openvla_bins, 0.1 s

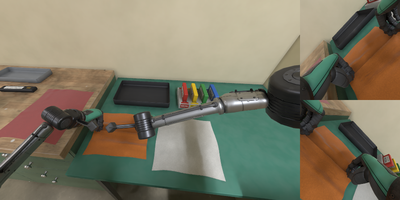R -33 142 551, 2 73 68, -7 -68 73, 0, tips 15 46 121, 21 54 125, 4 53 124, -13 52 121, -28 54 110. L -230 127 570, 0 72 69, -29 66 -69, 0, tips 15 -37 122, 20 -46 124, 4 -45 124, -13 -47 122, -27 -49 109. Base. Head 6 38. Camera 1351, -1 -74 -67

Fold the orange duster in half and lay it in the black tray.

128 126 126 128 128 128 0 127 122 131 128 130 129 128 128 129 128 127 128 128 127 128 128 126 126 128 128 128 42 128 136 129 128 118 129 128 119 129 128 121 128 128 121 128 128 128 128 128 128
